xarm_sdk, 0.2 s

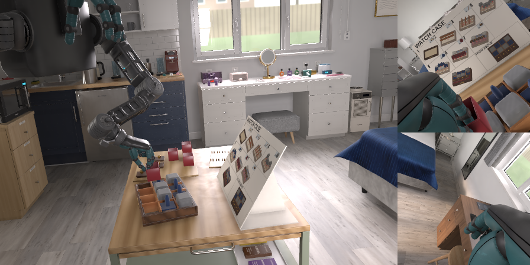R 598 -448 606, 0 0 -100, 100 0 0, 96, tips 15 -12 123, 21 106 124, 4 106 125, -13 107 122. L 353 3 143, 10 16 -98, -79 -58 -17, 0, tips 15 -39 125, 24 -52 126, 6 -53 125, -10 -43 56. Base. Camera 1032 -936 590, -42 87 -28, 91 41 -7
right.set_servo_cartesian([597.8, -447.8, 606.5, -179.9, -0.1, 90.1])
right.set_gripper_position(850)
right.move_thumb(15.0, -12.0, 123.1)
right.move_index(21.1, 105.6, 124.2)
right.move_middle(4.0, 106.3, 125.3)
right.move_ring(-12.5, 106.7, 121.6)
left.set_servo_cartesian([353.0, 3.1, 142.7, -170.0, 4.0, -53.0])
left.set_gripper_position(0)
left.move_thumb(15.1, -39.4, 124.8)
left.move_index(23.5, -52.3, 125.6)
left.move_middle(5.9, -53.2, 125.4)
left.move_ring(-9.8, -42.7, 55.6)
base.move(0.0, 0.0, 0.0)

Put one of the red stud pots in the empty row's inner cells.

right.set_servo_cartesian([597.9, -447.8, 606.4, -179.9, -0.1, 90.1])
right.move_thumb(14.9, -12.0, 123.1)
left.set_servo_cartesian([367.0, -50.3, 140.8, -169.5, 4.5, -51.9])
left.set_gripper_position(2)
left.move_thumb(16.3, -52.0, 120.7)
left.move_index(21.9, -45.8, 123.3)
left.move_middle(5.7, -47.9, 122.7)
left.move_ring(-9.8, -41.9, 56.1)
base.move(-0.1, -0.1, 0.0)
